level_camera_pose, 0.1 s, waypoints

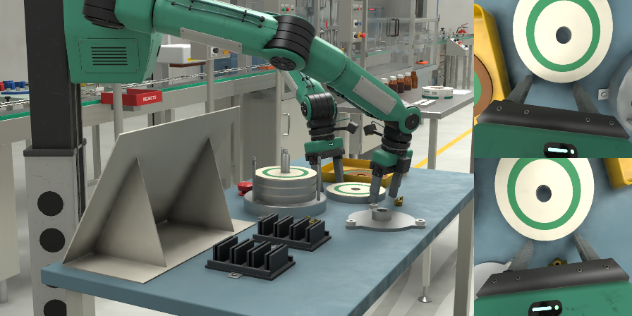R 362 459 1762, -15 98 15, 71 0 71, 77. L 244 460 1882, 15 98 -15, -70 0 -71, 77. Base. Camera 477, 0 20 98, 100 0 0
R590615691485598515571500571077 L561615720515598485430500429077 B500500500

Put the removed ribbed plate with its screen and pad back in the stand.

R588615692486598515571500571078 L563615718 B501501500
